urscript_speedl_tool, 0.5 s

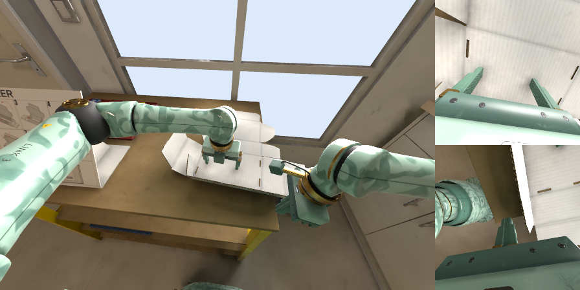R 168 395 144, -21 98 4, 22 0 97, 0. L 16 435 321, 3 99 13, 97 0 -23, 101. Base. Camera 1251, 0 72 69, 100 0 0

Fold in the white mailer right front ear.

speedl(in_tool([-0.007, 0.003, 0.033, 0.00, 0.00, 0.00]), a=5) # right
rq_move(255) # right
speedl(in_tool([0.000, 0.000, 0.000, 0.00, 0.00, 0.00]), a=5) # left
rq_move(16) # left
set_base([0.000, 0.000, 0.000])
